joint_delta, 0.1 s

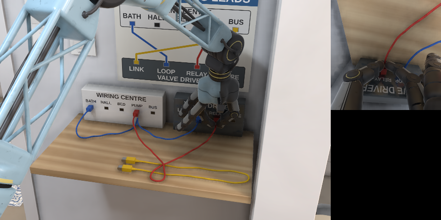R joints 19 37 -7 86 19 44 -135, 822 -290 68, 29 5 -96, -15 99 0, 0, tips 0 -16 176, 30 105 172, 0 8 178, -30 102 174. Torso joints 336. Camera -243 -392 626, 87 21 -44, 24 -97 1

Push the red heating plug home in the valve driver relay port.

R503496504507502493495500t500512495i500504497m500481491r500499500
